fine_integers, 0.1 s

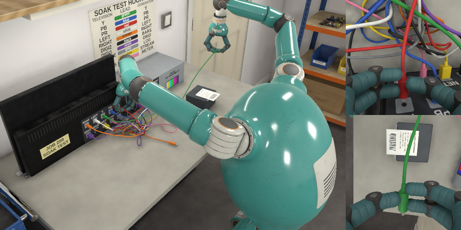R 450 -329 1124, 1 0 -100, 97 23 1, 5, tips 0 -12 128, 12 10 130, -12 11 131. L 643 107 932, 5 13 -99, 7 99 14, 4, tips 0 11 129, 12 -9 130, -12 -11 131. Base. Camera -318 931 1785, 52 -63 -57, -77 -64 1
45037,-32904,112440,19502,24534,133,503,0,-1179,12829,1151,988,13040,-1152,1079,13072,64265,10706,93221,1169,30830,2082,430,0,1127,12904,1151,-940,12976,-1152,-1086,13063,0,0,0

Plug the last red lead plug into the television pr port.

45044,-32864,112466,19497,24537,140,0,0,-106,12190,1151,31,12515,-1151,12,12530,64881,10695,93276,1167,30792,2083,0,0,-43,12169,1151,-82,12460,-1152,12,12505,3,2,-1
